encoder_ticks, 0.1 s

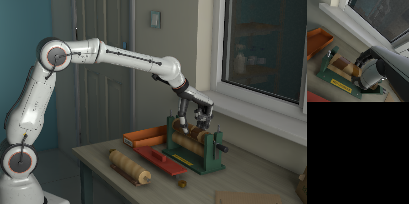R joints 32 16 90 -2 43 -26, 652 -314 895, 0 0 -100, 93 -38 0, 42, tips 22 35 176, 33 98 178, 9 98 178, -14 57 90, -30 56 81. Torso joints 312. Base. Camera -837 -1188 1485, 78 56 -27, 58 -81 1
2407,2227,3076,2024,2542,1752,42,22,35,176,33,98,178,9,98,178,-14,57,90,-30,56,81,312,0,0,2048

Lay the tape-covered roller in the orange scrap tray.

2407,2227,3075,2023,2542,1752,27,25,71,165,32,80,173,8,79,171,-14,57,86,-29,57,78,312,0,0,2048
